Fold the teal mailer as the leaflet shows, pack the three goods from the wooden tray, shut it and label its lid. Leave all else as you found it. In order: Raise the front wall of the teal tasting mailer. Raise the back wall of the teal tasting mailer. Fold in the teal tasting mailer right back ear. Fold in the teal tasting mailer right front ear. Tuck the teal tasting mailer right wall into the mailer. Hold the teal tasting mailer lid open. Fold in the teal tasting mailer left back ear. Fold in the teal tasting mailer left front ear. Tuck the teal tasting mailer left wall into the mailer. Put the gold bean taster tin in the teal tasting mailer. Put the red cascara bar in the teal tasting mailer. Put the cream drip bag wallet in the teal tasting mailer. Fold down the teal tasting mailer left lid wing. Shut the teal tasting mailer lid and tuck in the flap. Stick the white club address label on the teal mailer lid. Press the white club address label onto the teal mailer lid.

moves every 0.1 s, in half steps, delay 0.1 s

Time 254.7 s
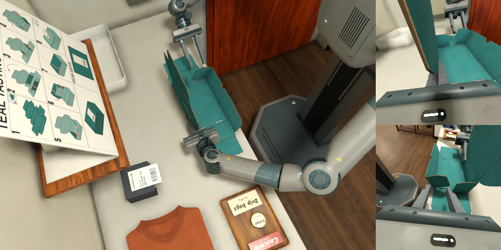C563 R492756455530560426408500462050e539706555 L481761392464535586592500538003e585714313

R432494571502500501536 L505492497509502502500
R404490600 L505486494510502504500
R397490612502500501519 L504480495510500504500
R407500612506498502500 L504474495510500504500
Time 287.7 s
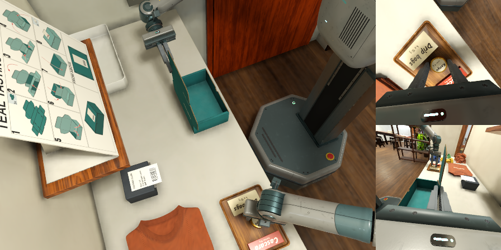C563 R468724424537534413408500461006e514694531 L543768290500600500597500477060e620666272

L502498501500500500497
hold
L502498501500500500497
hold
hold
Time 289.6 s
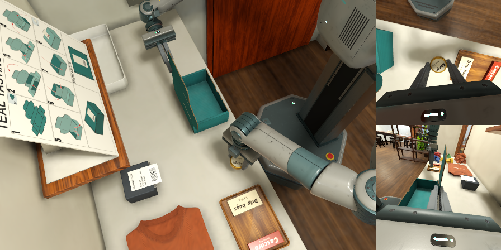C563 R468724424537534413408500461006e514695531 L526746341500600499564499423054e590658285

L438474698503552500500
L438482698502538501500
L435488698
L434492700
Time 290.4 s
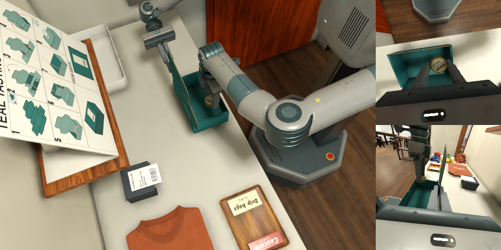C563 R468724425537533413408500461006e514695531 L506742400501600499538499407054e550659330

L475574577
L488596538
L496600510
L500594500
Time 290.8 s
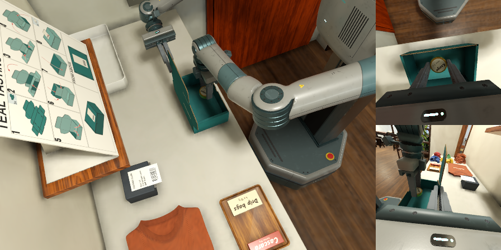C563 R468724425537533413408500461006e514695531 L500752417501600500538499407054e545666346

L501578498
L501564498
L501540498
L501520498500502500500
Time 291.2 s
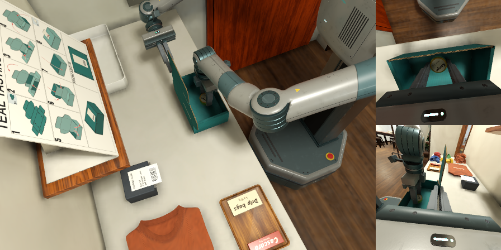C563 R468724424537534413408500461006e514695531 L500765417500600500538500407054e545674349

hold
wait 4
L504500498
L505500497
hold
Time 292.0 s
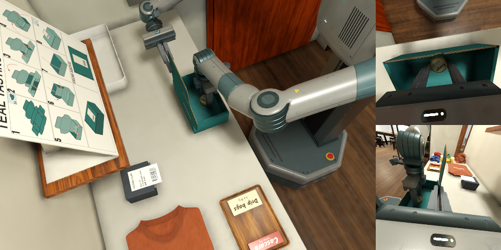C563 R468724424537534413408500461006e514695531 L500768417501600500537500407054e546676349

L504500495
hold
hold
L501500498500500500508
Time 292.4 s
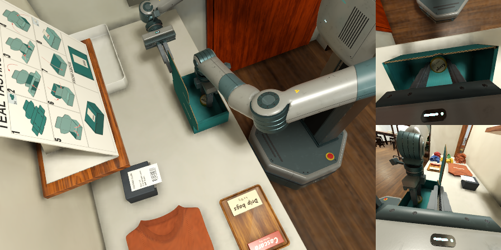C563 R468724424537534413408500461006e514695531 L500768416500600500537500407054e546676349

hold
hold
hold
L503472500
L503426500
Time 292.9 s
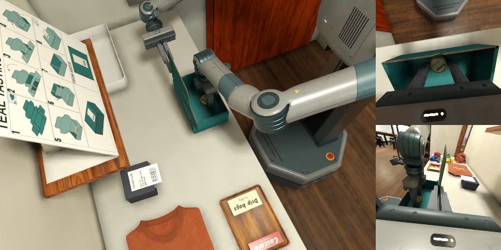C563 R468724424537534413408500461006e514695531 L500768416501600500537500407062e546676349

L504384495e490424484
L506364490
L519376461
L537408415
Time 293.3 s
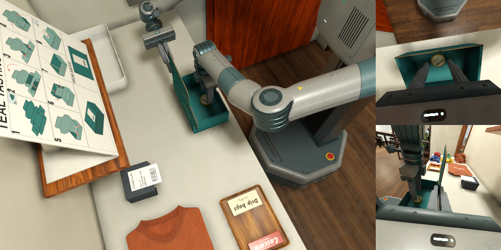C563 R468724424537534413408500461006e514695531 L500757416500600500537500407062e545667346

L554444366
L568470328
L575488308
L579498301500500500500
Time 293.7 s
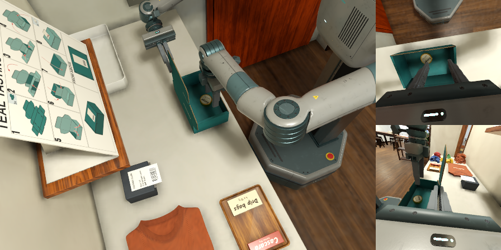C563 R468724425537533413408500461006e514695531 L506743403500600500537500407062e551658328

L578506297499498502500
L573512295497498503500e632496350
L567516293496500505497e637492365
L566520292495500506500
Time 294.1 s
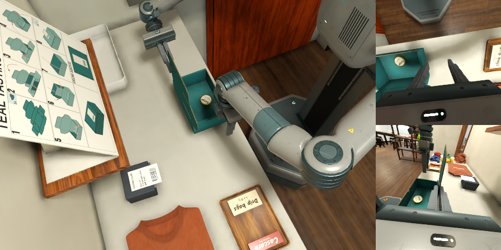C563 R468724424537534413408500461006e514695531 L518743367498600500537501407062e570657301

L565520293495500506500
L565520293496500507500
L565520293496500507500
L565520293496500507500e658502429
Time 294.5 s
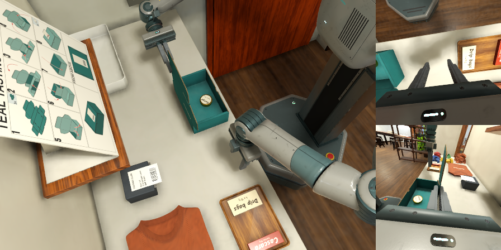C563 R468724424537534413408500461006e514695531 L528746335495600498537500407059e594657282

L563518292496498507497e647498445
L565518293496498507500
L565518293495498506500
L565520293495500506500
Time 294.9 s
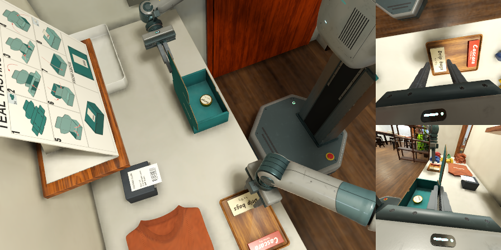C563 R468724424537534413408500461006e514695531 L537749306491600497537501407056e619657272

L554516326495500506500
L535510387
L519502448497500503497
hold
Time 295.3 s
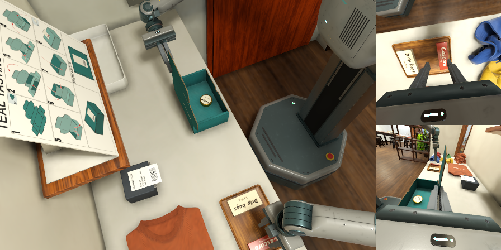C563 R468724424537534413408499461006e514695531 L547753273488599495538500407056e636658269

L501498498
hold
hold
hold
hold
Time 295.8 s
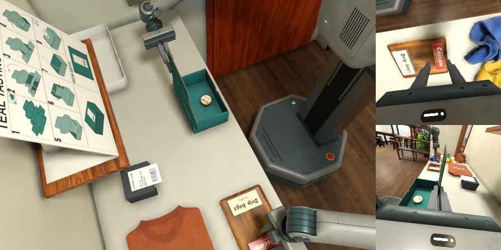C563 R468724424537534413408500461006e514695531 L548753271487599495538500407053e637658269

L502498501
hold
L500498503
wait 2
L500524500500500500503
L501550496500502500500e479512503
L503564497
L503562497
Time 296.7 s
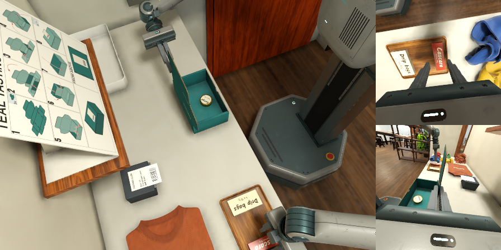C563 R468724424537534413408500461006e514695531 L548756271487599495538500407056e636659269

L501554498
L501546498
L502532501
hold
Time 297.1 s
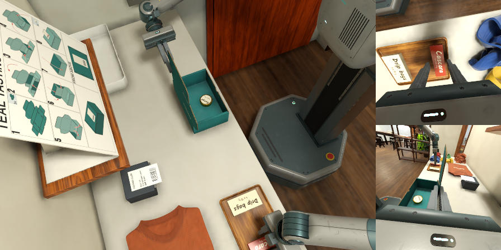C563 R468724424537534413408500461006e514695531 L548765271487599495537500407056e634662269

hold
hold
hold
L502498501500500500497
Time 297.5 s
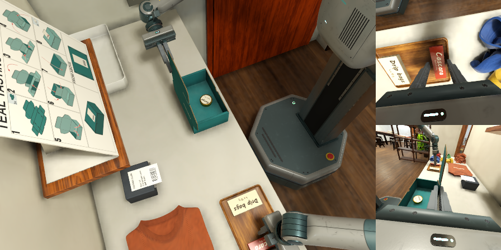C563 R468724424537534413408500461006e514695531 L548767271487599495537500407056e633663269

hold
L502498501500500500497
hold
L502498501500500500497
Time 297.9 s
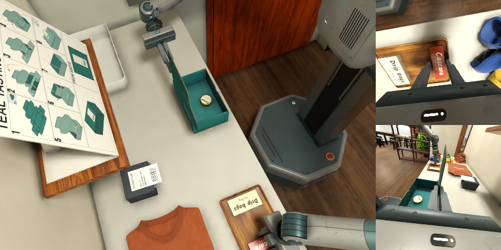C563 R468724424537534413408500461006e514695531 L548767271487599495537500407050e633663269

hold
L502498501500500500497
hold
L502498501500500500497
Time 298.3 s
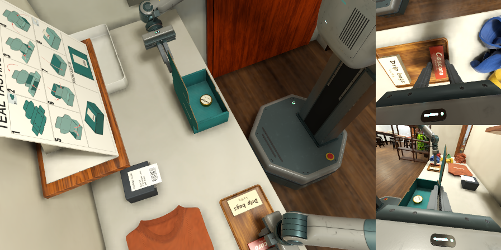C563 R468724424537534413408500461006e514695531 L548767271487599495537500407044e633663269

hold
L502498501500500500497
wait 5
L500462503
L498430511
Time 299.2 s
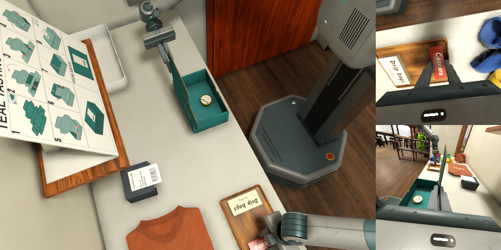C563 R468724424537534413408500461006e514695531 L548767271487599495537500407040e633663269

L486412543
L474420587
L460440633
L450454666e412484516
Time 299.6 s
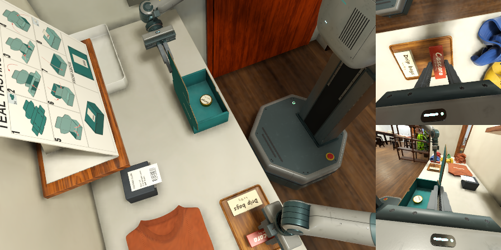C563 R468724424537534413408499461006e514695531 L546757276487599495537500407040e634659269

L444464688
L442468696
L442472699500500500500
L441472701e348500558
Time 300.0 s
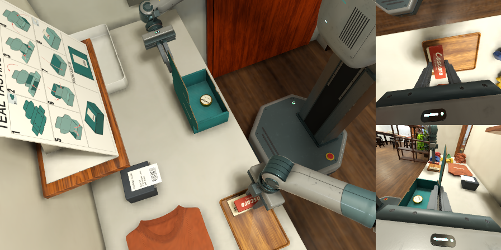C563 R468724424537534413408500461006e514695531 L536750307487599494537499407040e619657272

L441472701e342496571
L441470701e342496582
L442470699e343498597
L442472699e344500614
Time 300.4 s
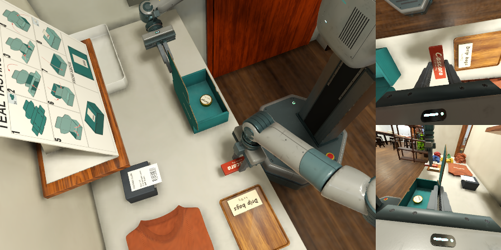C563 R468724424537534413408500461006e514695531 L526746338487599494537499407040e595657282

Re498502496 L436478697e349500626
L430482694
L423488693
L417490691
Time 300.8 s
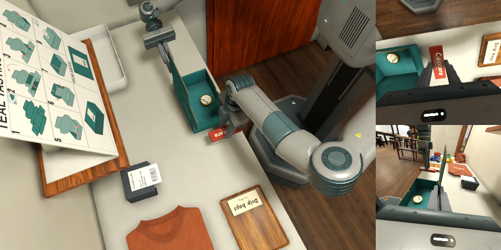C563 R468724424537534413408500461006e514694531 L517743366488599494537499407040e571657300

L413494690
L412498689
L412500689
L413502681
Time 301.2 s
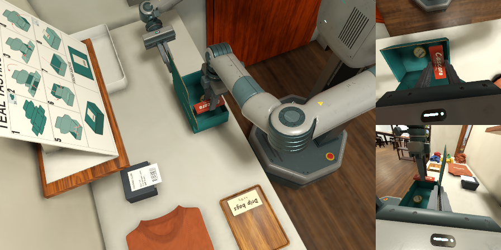C563 R468724424537534413408500461006e514695531 L503742396488599494537499407040e552659327

L425520652
L438544616
L458576567
L471596527
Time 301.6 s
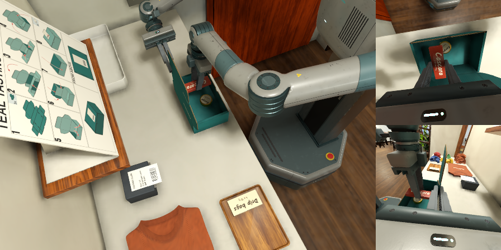C563 R468724425537533413408500461006e514695531 L489746423489599494537499407040e542662354

L483600504
L490592494
L495576493
L498562496
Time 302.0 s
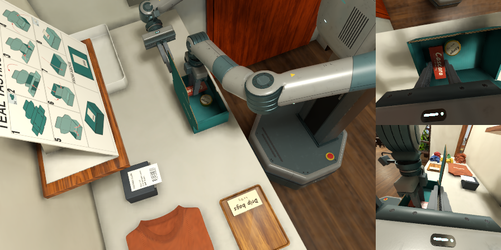C563 R468724424537534413408500461006e514695531 L486761426488599495537499407040e542672362

L500540497
hold
hold
hold
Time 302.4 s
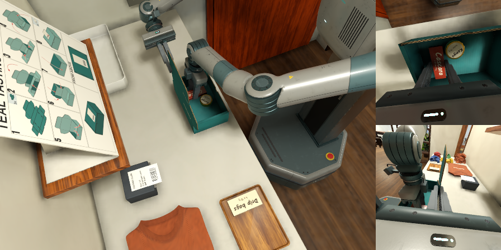C563 R468724424537534413408500461006e514695531 L485768425488599495537500407040e543677363

hold
hold
hold
L503500497
L504500495
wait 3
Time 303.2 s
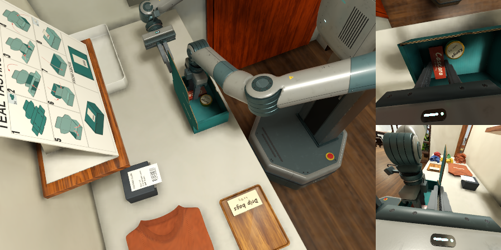C563 R468724424537534413408500461006e514695531 L485768425487599495537500407040e543677363

hold
L504500498500500500509
hold
hold
hold
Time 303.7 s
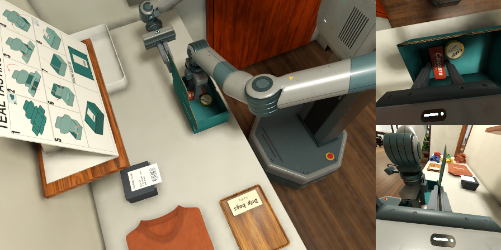C563 R468724424537534413408500461006e514695531 L486768425487599495537500407049e543677363

L503472500
L504428501
L508388499
L512366495
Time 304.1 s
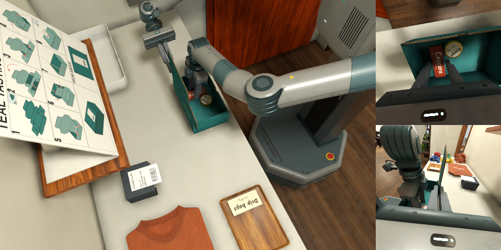C563 R468724424537534413408500461006e514695531 L486763425487599495537500407049e543675362

L526376470
L546406429
L568440384
L585470346
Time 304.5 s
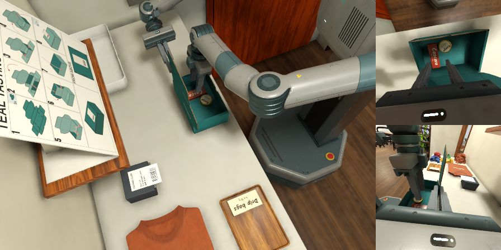C563 R468724425537533413408499461006e514695531 L490745419487599495537500407049e542663354

L595486325
L600494316
L598498312500500497503
L594504308
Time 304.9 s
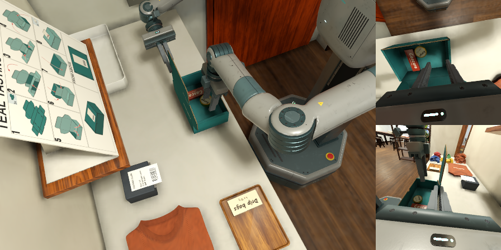C563 R468724424537534413408500461006e514695531 L504742393486599495537501407049e552659326

L584512305498498499504
L572522300
L563526298498500499505e635498371
L559530296
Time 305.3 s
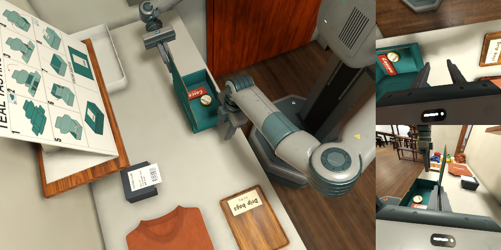C563 R468724424537534413408500461006e514695531 L517744362486599495537500407061e571658300

L555528298500500497505
L555528298
L553528297500500500505
L553530297e635504437
